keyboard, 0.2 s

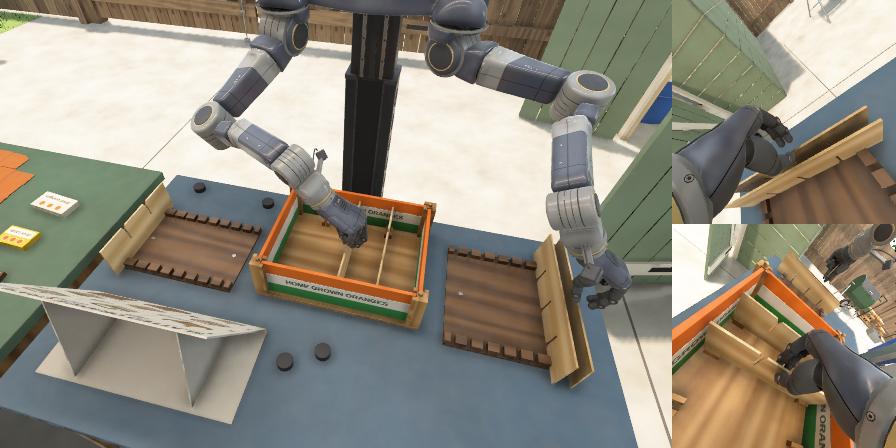R 40 663 572, 3 100 -2, 97 -4 -25, 2, tips 15 39 125, 24 55 125, 5 55 126, -10 43 56, -22 42 51. L 503 630 394, 0 100 0, -97 0 25, 13, tips 15 -33 124, 23 -60 125, 6 -61 125, -10 -40 66, -21 -39 59. Base. Camera 749, 1 73 69, 100 -1 0

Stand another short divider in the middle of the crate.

R> z6 thumb 0 -3 0 index 0 3 0 middle 0 3 0
